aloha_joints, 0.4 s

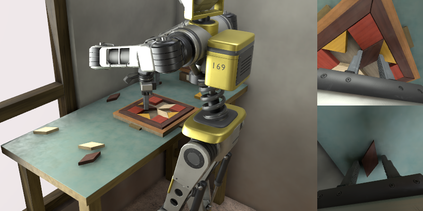R joints 79 50 -111 71 -87 61 -55, 491 -366 22, 0 0 -100, -97 24 0, 54. L joints 78 -1 -108 89 -103 72 -46, 337 -76 46, 0 0 -100, 64 -77 0, 38. Torso joints 463. Base. Camera -510 1144 782, 48 -75 -45, -84 -54 1
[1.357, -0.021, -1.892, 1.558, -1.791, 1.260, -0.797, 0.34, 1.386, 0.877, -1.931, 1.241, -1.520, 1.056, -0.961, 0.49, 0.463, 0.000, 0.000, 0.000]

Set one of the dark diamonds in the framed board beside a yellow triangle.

[1.355, -0.021, -1.893, 1.557, -1.792, 1.259, -0.797, 0.48, 1.386, 0.877, -1.931, 1.241, -1.520, 1.056, -0.961, 0.13, 0.463, 0.000, 0.000, 0.000]
